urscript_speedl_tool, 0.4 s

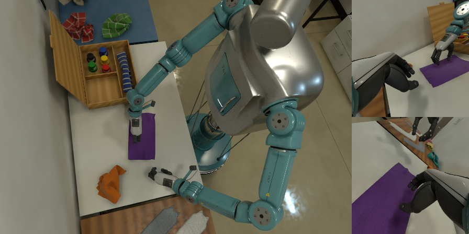R -43 1236 387, 0 100 0, 0 0 -100, 52, tips 15 13 124, 21 80 125, 4 80 125. L 65 1154 188, -17 85 50, 98 18 2, 20, tips 15 -29 124, 21 -65 125, 4 -64 125. Base. Camera 1275, 11 92 36, 99 -12 0

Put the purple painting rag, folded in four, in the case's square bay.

speedl(in_tool([-0.003, 0.002, 0.040, 0.00, -0.01, 0.00]), a=5) # right
rq_move(116) # right
set_thumb([0.000, 0.000, 0.000]) # right
set_index([0.000, 0.000, 0.000]) # right
set_middle([0.000, 0.000, 0.000]) # right
speedl(in_tool([0.000, 0.000, 0.000, 0.00, 0.00, 0.00]), a=5) # left
rq_move(201) # left
set_thumb([0.000, 0.000, 0.000]) # left
set_index([0.000, 0.000, 0.000]) # left
set_middle([0.000, 0.000, 0.000]) # left
set_base([0.000, 0.000, 0.000])
